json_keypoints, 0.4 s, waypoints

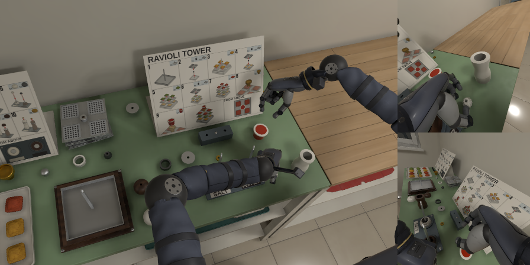R 601 -201 207, -29 35 -89, 77 64 0, 16, tips 15 25 124, 15 69 126, 6 43 74, -10 40 66, -21 39 59. L 466 -210 29, -20 -26 -95, -79 61 0, 24, tips 16 -20 106, 16 -74 107, 6 -43 74, -10 -40 66, -21 -39 60. Base. Camera 158 266 1015, 46 -24 -85, -35 -93 7
{"right": {"points": [635.4, -243.0, 314.3, 586.9, -212.6, 207.3, 614.3, -189.7, 207.4], "thumb": [14.9, 25.4, 124.4], "index": [14.8, 68.9, 125.7], "middle": [6.1, 43.3, 73.8], "ring": [-9.5, 40.2, 66.0], "little": [-21.1, 39.2, 59.3]}, "left": {"points": [489.7, -178.4, 142.6, 448.3, -196.0, 29.2, 483.5, -223.0, 29.2], "thumb": [16.2, -19.6, 106.2], "index": [16.5, -74.4, 107.2], "middle": [6.1, -43.5, 74.3], "ring": [-9.9, -40.3, 66.1], "little": [-21.3, -39.0, 59.7]}, "base": [0.0, 0.0, 0.000]}

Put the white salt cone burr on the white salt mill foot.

{"right": {"points": [635.5, -243.0, 314.2, 587.3, -212.3, 207.2, 614.2, -189.9, 207.3], "thumb": [14.8, 25.5, 124.4], "index": [14.6, 68.4, 125.6], "middle": [5.9, 43.1, 73.6], "ring": [-9.6, 40.2, 66.1], "little": [-21.0, 39.1, 59.3]}, "left": {"points": [489.7, -178.2, 111.4, 448.3, -196.0, -2.0, 483.2, -222.9, -2.0], "thumb": [16.3, -19.7, 106.2], "index": [16.4, -74.0, 107.3], "middle": [6.1, -43.2, 74.5], "ring": [-9.9, -40.3, 66.4], "little": [-20.9, -39.0, 59.0]}}
